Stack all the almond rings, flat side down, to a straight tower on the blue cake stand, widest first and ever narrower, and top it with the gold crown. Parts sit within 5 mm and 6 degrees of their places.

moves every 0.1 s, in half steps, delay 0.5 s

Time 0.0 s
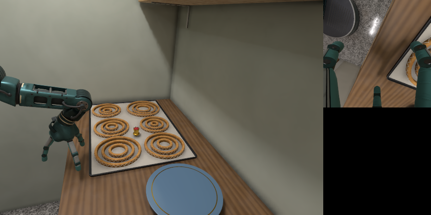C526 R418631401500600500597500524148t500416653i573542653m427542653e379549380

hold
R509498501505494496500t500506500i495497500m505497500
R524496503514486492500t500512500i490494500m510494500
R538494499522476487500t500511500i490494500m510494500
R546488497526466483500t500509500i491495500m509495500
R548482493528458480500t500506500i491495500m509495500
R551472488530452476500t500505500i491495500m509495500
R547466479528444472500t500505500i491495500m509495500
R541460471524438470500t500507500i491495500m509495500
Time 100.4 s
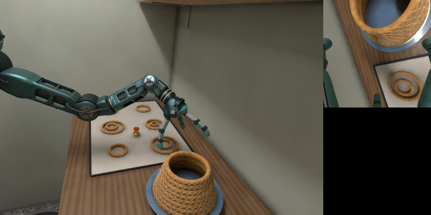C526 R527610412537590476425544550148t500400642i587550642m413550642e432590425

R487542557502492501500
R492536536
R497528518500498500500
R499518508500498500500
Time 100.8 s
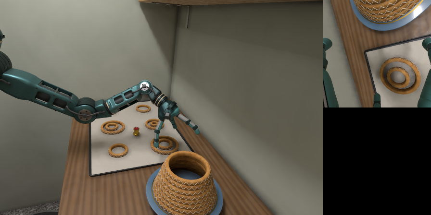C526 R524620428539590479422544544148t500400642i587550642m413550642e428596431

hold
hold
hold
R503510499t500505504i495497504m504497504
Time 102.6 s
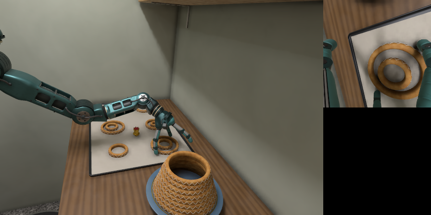C526 R522637439540590481420544540148t500406647i581547647m418547647e423600435

Rm516491505
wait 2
R500482500
R501460498
R503434493
R504422480
R508416454
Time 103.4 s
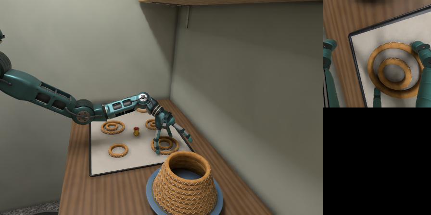C526 R522637439539590481420544540148t500405647i574543650m425543650e423600435

R514418430
R515422417
R516424414500502500500
R517428412
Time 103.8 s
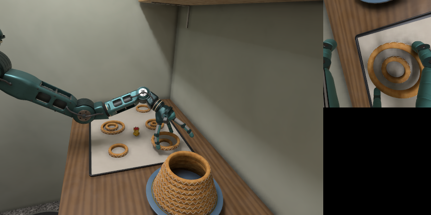C526 R522625437540590481420544540148t500405647i574543650m425543650e425598435

R518432410
R518440404
R520452400
R522464394
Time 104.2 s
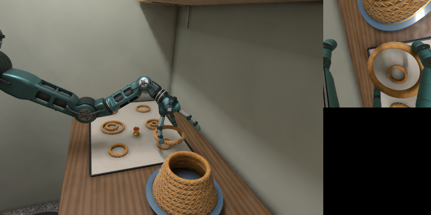C526 R525611424540590481420544540148t500405647i574543650m425543650e428595430

R521476392
R521490392
R520500394
R518508406500498500500
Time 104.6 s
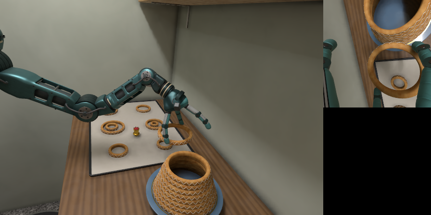C526 R529597402539590481420544541148t500405647i574543650m425543650e435585417

R514510424
R510516450
R504518474
R502512490
